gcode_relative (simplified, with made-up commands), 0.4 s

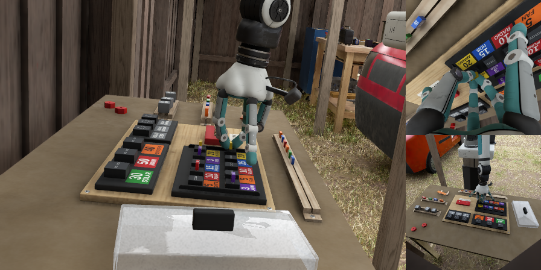R 514 161 909, 14 0 -99, 99 -4 14, 2, tips 0 -6 144, 98 -32 141, 6 9 147, -6 9 147, -100 -33 140. Base. Camera 592 1028 1153, -3 -96 -26, -100 0 8

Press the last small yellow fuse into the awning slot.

G91 G1 X-1.9 Y0.0 Z-7.3 A0.0 B0.0 C0.0 S16.7
M100 (thumb) 0.0 4.1 -4.5
M100 (middle) -3.1 -3.6 -4.4
M100 (ring) 2.1 -3.4 -3.9
